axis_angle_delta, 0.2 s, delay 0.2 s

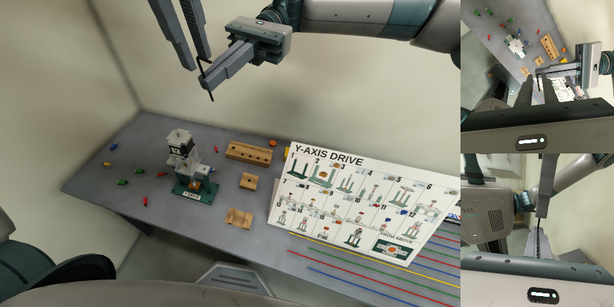R 421 96 1243, -79 55 -26, 57 82 -1, 3. L 406 109 1292, 21 -15 -97, 79 -56 26, 22. Base. Head 9 50. Camera 132 12 1397, 63 10 -77, 15 -99 0

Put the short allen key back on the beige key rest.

right position: -1.0 -0.5 -3.4; rotation: 0.34 -0.90 0.27 11.5; gripper: 0.0
left position: -3.3 2.2 1.5; rotation: 0.58 0.81 0.00 3.2; gripper: 6.0
base: 0.0 0.0 0.0
head: 0.0 -0.1
